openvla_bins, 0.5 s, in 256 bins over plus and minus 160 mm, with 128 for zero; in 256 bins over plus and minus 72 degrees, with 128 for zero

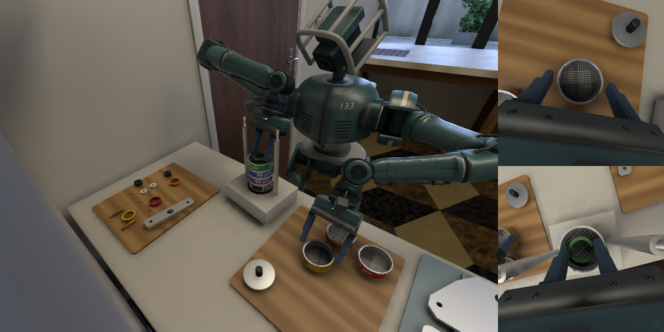R 35 -36 708, -26 92 30, -69 -39 60, 40. L 180 204 589, -36 92 15, -73 -37 57, 87. Base. Camera 573, -4 -81 -59

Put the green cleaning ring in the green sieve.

129 138 135 128 128 128 80 129 139 136 128 128 128 201 128 128 128
